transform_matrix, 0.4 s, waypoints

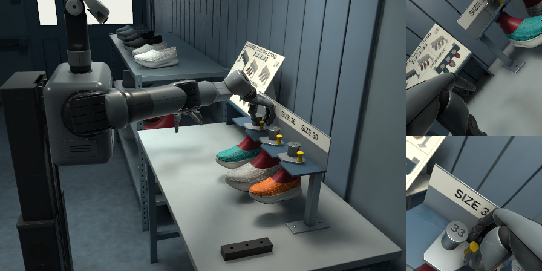R 696 240 267, 10 11 -99, 99 13 11, 25, tips 17 26 123, 25 66 124, 6 68 125, -14 62 121. L 446 533 145, 33 20 -92, -94 0 -34, 96, tips 17 12 122, 29 -105 124, 6 -107 125, -18 -107 121. Base. Camera 189 -1221 834, 17 91 -38, 98 -18 2
right matrix: -0.139 0.985 0.099 0.696 0.986 0.128 0.108 0.240 0.094 0.113 -0.989 0.267; gripper: 0.025; thumb: 0.017 0.026 0.123; index: 0.025 0.066 0.124; middle: 0.006 0.068 0.125; ring: -0.014 0.062 0.121
left matrix: 0.063 -0.941 0.332 0.446 -0.980 0.004 0.198 0.533 -0.188 -0.338 -0.922 0.145; gripper: 0.096; thumb: 0.017 0.012 0.122; index: 0.029 -0.105 0.124; middle: 0.006 -0.107 0.125; ring: -0.018 -0.107 0.121
base: 0.000 0.000 0.000

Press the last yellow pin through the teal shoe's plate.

right matrix: -0.139 0.985 0.099 0.660 0.986 0.129 0.107 0.235 0.093 0.112 -0.989 0.316; gripper: 0.036; thumb: 0.017 0.020 0.123; index: 0.026 0.073 0.124; middle: 0.006 0.073 0.124; ring: -0.015 0.074 0.121
left matrix: 0.063 -0.941 0.333 0.446 -0.980 0.005 0.199 0.532 -0.189 -0.339 -0.922 0.145; index: 0.029 -0.106 0.124
